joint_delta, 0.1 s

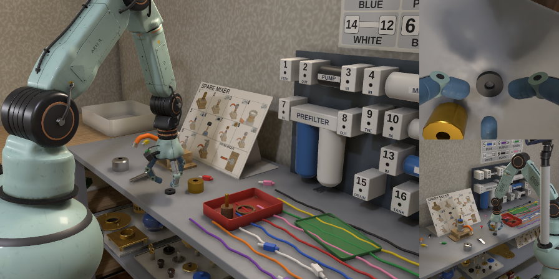R joints -15 32 121 -5 19 -55, 378 110 34, 1 1 -100, 27 96 1, 44, tips 0 -30 132, 26 15 133, -26 15 133. Torso joints 270. Base. Camera -345 -907 547, 63 72 -29, 75 -66 -1

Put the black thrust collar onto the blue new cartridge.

R500525493494482504501t500500501i500500500m500500500 B500500500
